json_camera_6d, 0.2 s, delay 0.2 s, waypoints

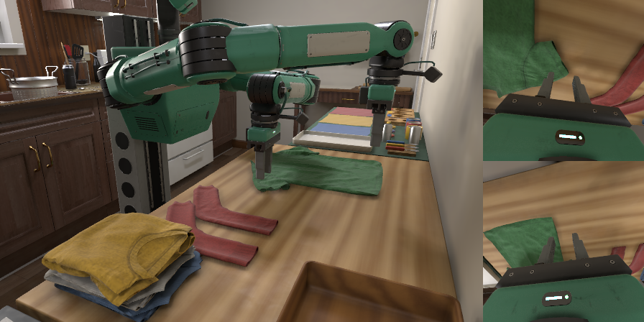R 303 -51 747, 1 95 32, -43 30 -85, 36. L 58 26 858, 0 95 32, -42 29 -86, 39. Base. Camera 352, -1 -95 -32
{"right": {"position": [0.303, -0.051, 0.747], "rotation": [0.901, 0.130, -0.413, -0.433, 0.298, -0.851], "gripper": 0.036}, "left": {"position": [0.058, 0.026, 0.858], "rotation": [0.906, 0.136, -0.401, -0.423, 0.290, -0.858], "gripper": 0.039}, "base": [0.000, 0.000, 0.000]}

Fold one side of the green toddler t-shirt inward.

{"right": {"position": [0.304, -0.050, 0.748], "rotation": [0.900, 0.126, -0.417, -0.435, 0.291, -0.852], "gripper": 0.036}, "left": {"position": [0.058, 0.028, 0.859], "rotation": [0.903, 0.140, -0.406, -0.430, 0.291, -0.855], "gripper": 0.039}, "base": [0.000, 0.000, 0.000]}
